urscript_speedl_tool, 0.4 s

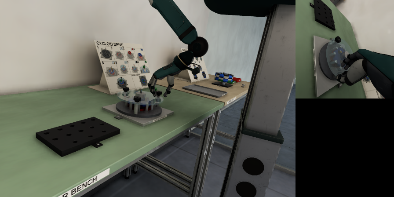R 78 206 829, 0 96 26, -100 0 0, 28, tips 17 26 124, 24 69 125, 6 69 125. Base. Camera 297, 3 27 96, 99 -12 0

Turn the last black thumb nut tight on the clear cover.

speedl(in_tool([-0.114, -0.014, 0.033, 0.14, -0.01, 0.48]), a=5)
rq_move(179)
set_thumb([-0.008, -0.010, 0.002])
set_index([0.000, 0.000, 0.000])
set_middle([-0.001, -0.003, -0.002])
set_base([0.000, 0.000, 0.000])
